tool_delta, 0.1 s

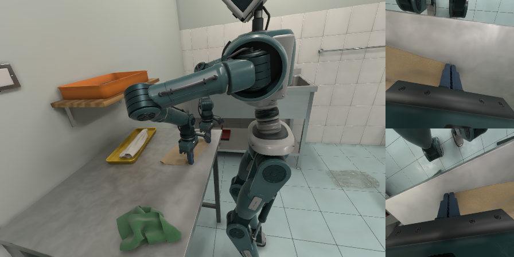R 39 496 884, -1 100 0, -45 -1 -90, 2. L -59 496 700, -1 100 0, -39 -1 -92, 2. Base. Camera 1330, -4 42 91, 99 10 0

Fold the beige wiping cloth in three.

R500499501500501500499 L500500501501501500499 B500500500
